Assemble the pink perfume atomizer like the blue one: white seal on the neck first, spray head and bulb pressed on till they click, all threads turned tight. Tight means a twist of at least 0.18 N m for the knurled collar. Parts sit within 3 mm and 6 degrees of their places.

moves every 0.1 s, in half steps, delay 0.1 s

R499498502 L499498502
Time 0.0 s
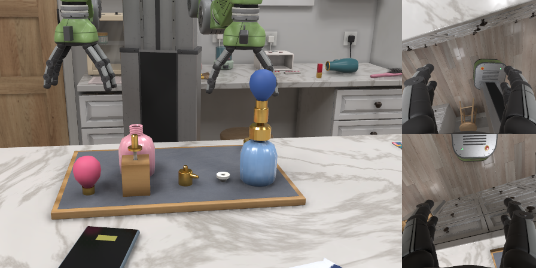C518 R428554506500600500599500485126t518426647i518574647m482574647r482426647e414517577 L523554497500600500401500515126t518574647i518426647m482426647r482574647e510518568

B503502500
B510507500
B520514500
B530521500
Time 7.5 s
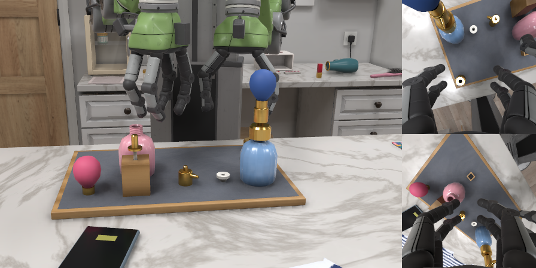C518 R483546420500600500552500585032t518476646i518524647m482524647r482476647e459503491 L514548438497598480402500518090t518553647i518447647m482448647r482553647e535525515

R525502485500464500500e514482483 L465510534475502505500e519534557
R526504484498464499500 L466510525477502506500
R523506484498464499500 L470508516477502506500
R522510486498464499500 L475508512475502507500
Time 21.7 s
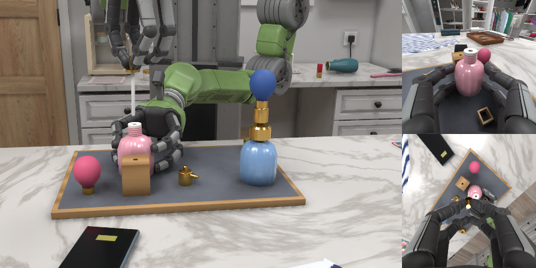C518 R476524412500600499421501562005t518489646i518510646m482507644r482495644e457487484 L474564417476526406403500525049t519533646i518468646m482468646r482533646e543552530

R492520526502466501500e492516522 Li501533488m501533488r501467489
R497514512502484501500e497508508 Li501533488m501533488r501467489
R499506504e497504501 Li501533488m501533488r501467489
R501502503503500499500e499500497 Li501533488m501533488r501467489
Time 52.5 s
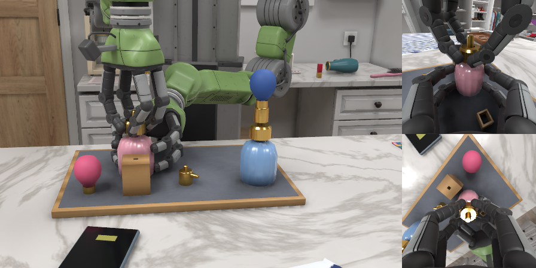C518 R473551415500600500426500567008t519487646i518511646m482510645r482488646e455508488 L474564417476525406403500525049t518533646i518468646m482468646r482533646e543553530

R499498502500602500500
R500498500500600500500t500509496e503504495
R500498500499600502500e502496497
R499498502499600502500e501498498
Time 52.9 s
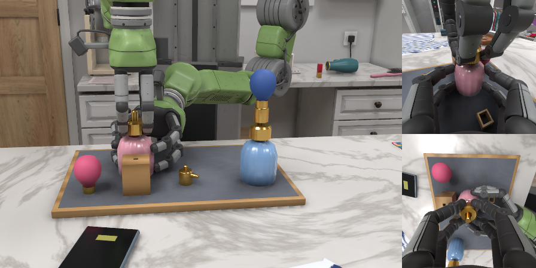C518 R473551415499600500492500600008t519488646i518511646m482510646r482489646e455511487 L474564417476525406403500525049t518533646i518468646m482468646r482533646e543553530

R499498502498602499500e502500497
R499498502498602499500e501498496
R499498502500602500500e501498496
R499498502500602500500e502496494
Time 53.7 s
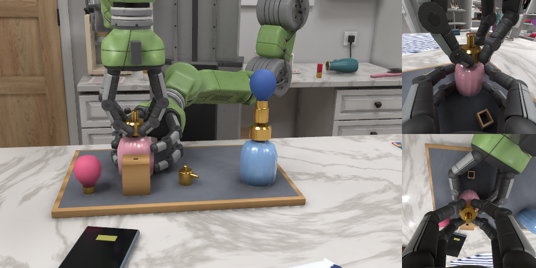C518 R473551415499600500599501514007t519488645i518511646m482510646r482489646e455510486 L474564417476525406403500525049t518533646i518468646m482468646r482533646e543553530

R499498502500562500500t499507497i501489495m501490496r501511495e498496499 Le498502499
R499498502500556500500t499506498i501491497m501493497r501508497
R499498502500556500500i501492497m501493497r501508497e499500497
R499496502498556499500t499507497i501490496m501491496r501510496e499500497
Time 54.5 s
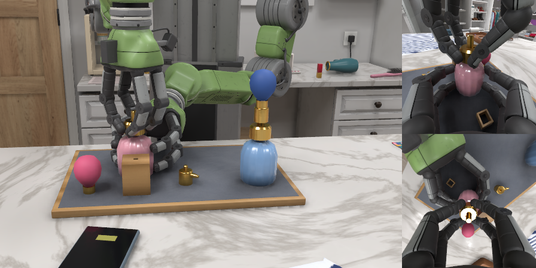C518 R473551415500600501574501433007t518487646i518510645m482510646r482490646e455510486 L474564417476525406403500525049t518533646i518468646m482468646r482533646e543553530

R499496502500548500500t500510496i500487494m500486494r500513494
Re500494500 Le498502499
R499496502499508502500
R501498503500500500500 L501498503500500500500
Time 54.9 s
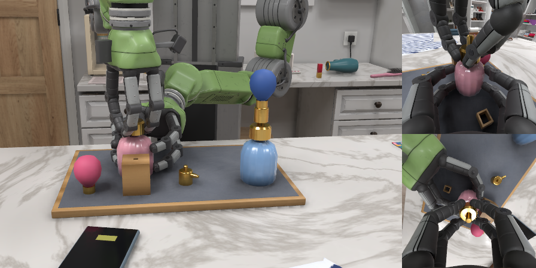C518 R473551415500600501554501416007t519487646i518509645m482510645r482491645e455510486 L473564417475525407403500526049t518533646i518468646m482468646r482533646e543553530

hold
hold
R499498502
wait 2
Rt499506498i500494497m500493497r500507497
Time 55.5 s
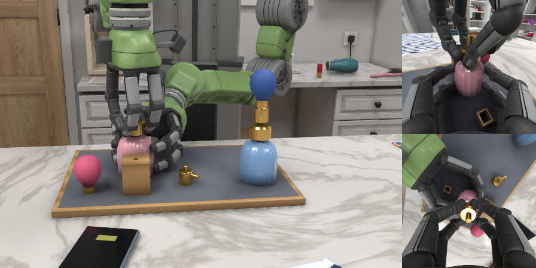C518 R473551415500600501555501417006t519487646i518509645m482510645r482490645e455510486 L474564417474526407404500527049t518533646i518468646m482468646r482533646e543553531

Rt499498500i500503500m500503500r500497500
Rt500494501i500510501m500509501r500491501
Rt500494501i500511502m500510501r500490501
Rt500495500i500509501m500509501r500489501
Rt500498500i500504501m500504501r500494501
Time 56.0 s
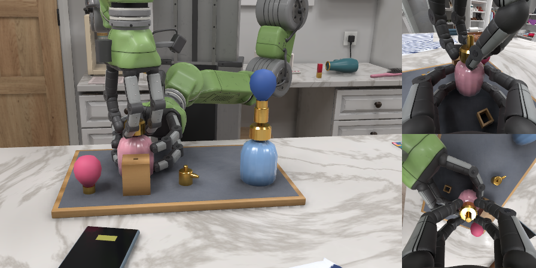C518 R473551414500600501555501416021t519481647i518518646m482518646r482482646e455510486 L474564417475526407403500526049t518533646i518468646m482468646r482533646e543553531

Ri500501500m500501500r500499500
R501496503t500501500i500499500
R501482503m500499500r500502500
R501464503
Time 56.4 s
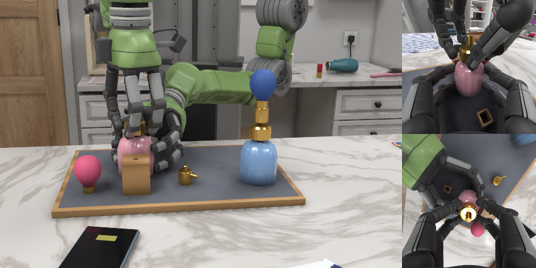C518 R473551415500600501554501416025t519480646i518521647m482520647r482479646e455510486 L474564417475526407403500526049t518533646i518468646m482468646r482533646e543553531

R503440499498494499500i500499500e501446498 Le498502499
R512432496498482499500e506434495 Le498504499
R532456485498446499500e518448481
R549492475500412500500
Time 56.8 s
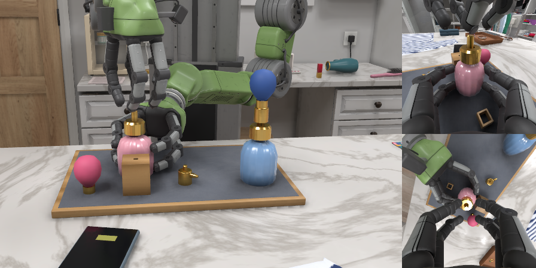C518 R475539413500600500563500422023t519480646i518520647m482519647r482480647e455500485 L474564417475526407403500526049t518533646i518468646m482468646r482533646e543554531

R550520474500396500500
R547538477498394499500
R547550477498394499500e524514480
R547554477498396499500e527516475 Le498500499
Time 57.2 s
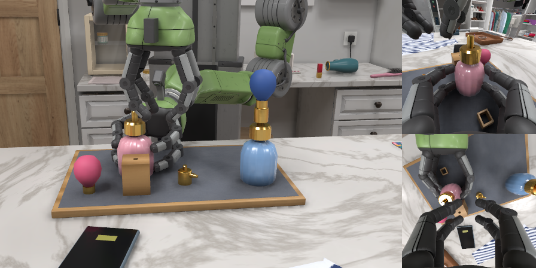C518 R486544408500600501599500488023t519480646i518520647m482519647r482481647e461496480 L474564417475526407403500526049t518533646i518468646m482468646r482533646e543553531

R544552479498400499500e525512478
R537542482497414498500e521512480 Le498498499
R524540490498450499500e513524487 Le498500499
R511530495498482499500e506522495
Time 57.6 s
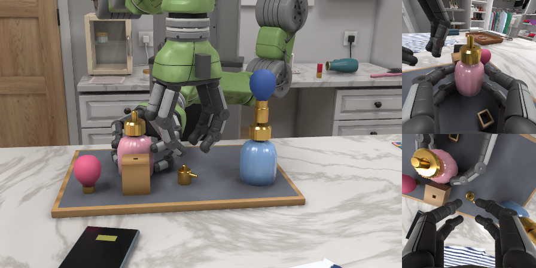C518 R495555403500600501585500552023t519480646i518520647m482519647r482481647e466498475 L474564417475526407403500526049t518533646i518468646m482468646r482533646e543554531

R503518499e500514500
hold
hold
hold
hold
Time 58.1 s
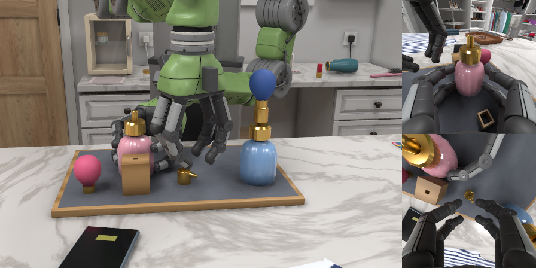C518 R496558402500600500584500555023t519480646i518520647m482519647r482481647e467501474 L474564417475526407403500526049t518533646i518468646m482468646r482533646e543554531

R498510506t500503500i500497500m500496500r500503500
R496520509499500502500t500504500i500495500m500495500r500505500
R496526509t500504500i500495500m500495500r500505500
R497522508t500504500i500495500m500495500r500505500
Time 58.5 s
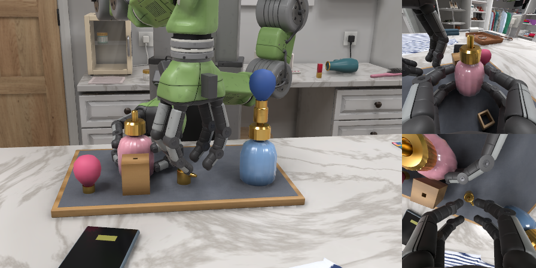C518 R495561403500600500584500555017t519483646i518517647m482516647r482484647e467503475 L474564417475526407403500526049t518533646i518468646m482468646r482533646e543554531

Rt500504500i500495500m500495500r500505500
R499502502t500504500i500495500m500495500r500505500
Rt500504500i500495500m500495500r500505500
Rt500504500i500495500m500495500r500505500
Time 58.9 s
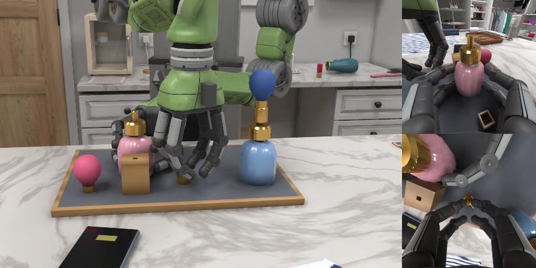C518 R495564403500600500584500555007t519488646i518511647m482511647r482489647e467505475 L474564417475526407403500526049t518533646i518468646m482468646r482533646e543554531

Rt500505500i500494500m500494500r500505500
Rt500503498i500494497m500496498r500504498
Rt500509495i500484492m500487493r500513493
Rt500516491i500475486m500479487r500521487
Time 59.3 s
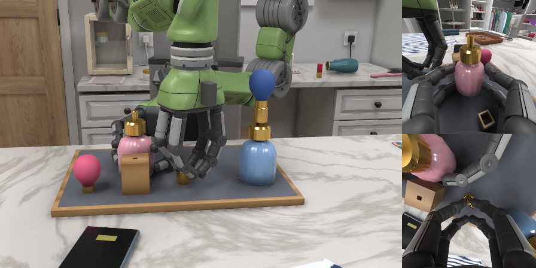C518 R495563403500600500584500555005t519489647i518511648m482506647r482493646e467505475 L474564417475526407403500526049t518533646i518468646m482468646r482533646e543554531

Rt500518491i500472484m500477486r500523486
hold
R498498503
R498488503
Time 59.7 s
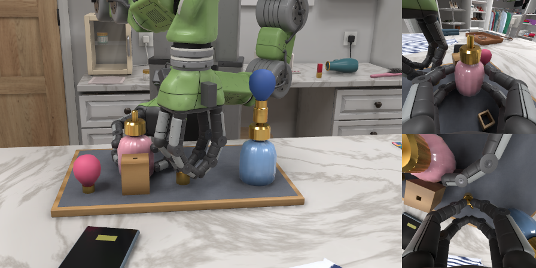C518 R495564403500600500584500555005t519490646i518510647m482505645r482495645e467505475 L474564417475526407403500526049t518533646i518468646m482468646r482533646e543554531

R495474504498498499500
R490450508498492499500
R482432512500486500500
R475416515500480500500
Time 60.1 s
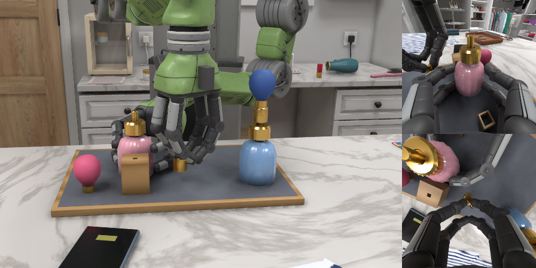C518 R494556404500600499581500558005t519490646i518510647m482505645r482495645e466503476 L474564417475526407403500526049t518533646i518468646m482468646r482533646e543554531

R469408517500476500500
R465406519502470501500e483452508
R463412523502464501500e482456509 Le498496499
R451446529503458499500e473480518
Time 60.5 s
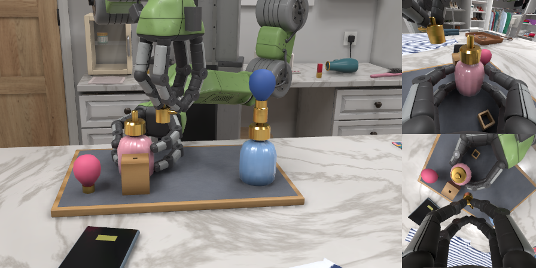C518 R487537407500600499568501573005t519490646i518510647m482505645r482495645e463494479 L474564417475526407403500526049t518533646i518468646m482468646r482533646e543554531

R440484534502454501500e467506526
R453506526502464501500
R473516515502480501500
hold
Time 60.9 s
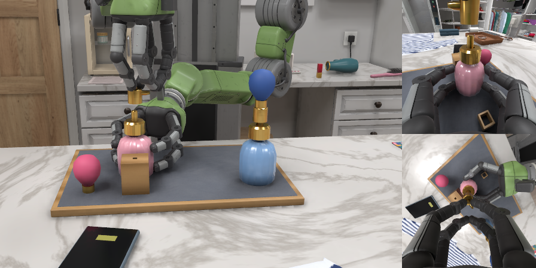C518 R477534413501600499546500589005t519490646i518510647m482505645r482495645e457493484 L474564417475526407403500526049t518533646i518468646m482468646r482533646e543553531

R498504503
hold
hold
R503504502501500498500t500521489i500469481m500474484r500526484
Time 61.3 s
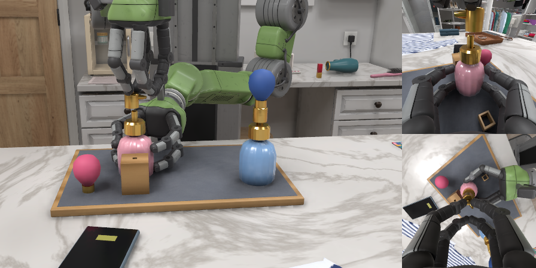C518 R477535413500600500544500590005t519490646i518510647m482505645r482495645e457494485 L474564417475526407403500526049t518533646i518468646m482468646r482533646e543553531

R504508501504500498500t500523487i500465478m500471481r500529481
R502512501t500524487i500465477m500470480r500530481
R501516503
R501518503
